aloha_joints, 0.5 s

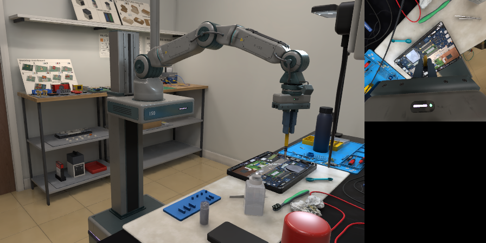R joints -5 64 -5 47 6 68 -147, 761 43 179, 1 1 -100, -53 -85 -2, 10. Torso joints 560. Base. Camera 1150 -848 409, -69 69 -23, 70 71 2
[-0.094, 1.123, -0.094, 0.812, 0.100, 1.195, -2.567, 0.09, 0.560, 0.000, 0.000, 0.000]

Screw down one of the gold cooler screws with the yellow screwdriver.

[-0.118, 1.234, -0.087, 0.682, 0.096, 1.212, -2.528, 0.00, 0.560, 0.000, 0.000, 0.000]
